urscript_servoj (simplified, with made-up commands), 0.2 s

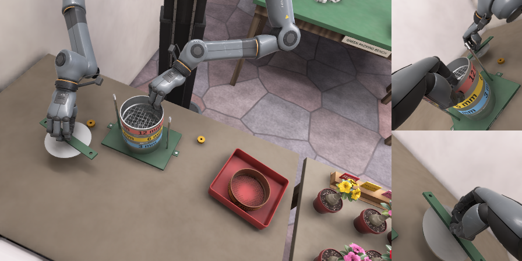R joints -12 43 -20 101 -12 -29 58, 539 -360 903, 33 -5 -94, 94 -8 33, 20, tips 16 30 123, 25 65 125, 6 70 124, -14 61 121. L joints 25 34 -74 114 -10 -46 56, 430 -94 956, 22 -21 -95, -69 65 -30, 3, tips 17 -30 123, 24 -50 125, 6 -49 123, -13 -53 120. Torso joints 800. Base. Camera 1005 -62 1639, -56 13 -82, 2 99 14
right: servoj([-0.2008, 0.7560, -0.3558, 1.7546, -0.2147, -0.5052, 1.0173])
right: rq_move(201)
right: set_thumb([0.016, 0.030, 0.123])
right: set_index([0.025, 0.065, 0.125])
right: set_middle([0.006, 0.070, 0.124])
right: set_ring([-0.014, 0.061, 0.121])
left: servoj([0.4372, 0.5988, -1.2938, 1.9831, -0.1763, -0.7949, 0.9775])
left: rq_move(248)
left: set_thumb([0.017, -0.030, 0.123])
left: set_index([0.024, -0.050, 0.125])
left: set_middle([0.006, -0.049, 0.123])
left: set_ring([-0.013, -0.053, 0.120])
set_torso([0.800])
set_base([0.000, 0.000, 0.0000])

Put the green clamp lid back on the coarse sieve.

right: servoj([-0.2037, 0.7583, -0.3544, 1.7620, -0.2153, -0.5092, 1.0175])
right: rq_move(240)
right: set_thumb([0.021, 0.063, 0.108])
right: set_index([0.023, 0.040, 0.115])
right: set_middle([0.006, 0.054, 0.118])
right: set_ring([-0.014, 0.062, 0.121])
left: servoj([0.4316, 0.6000, -1.2934, 1.9823, -0.1850, -0.7887, 0.9797])
left: rq_move(228)
left: set_thumb([0.017, -0.027, 0.122])
left: set_index([0.025, -0.058, 0.124])
left: set_middle([0.006, -0.057, 0.123])
left: set_ring([-0.014, -0.060, 0.120])
set_base([0.000, 0.000, 0.0004])
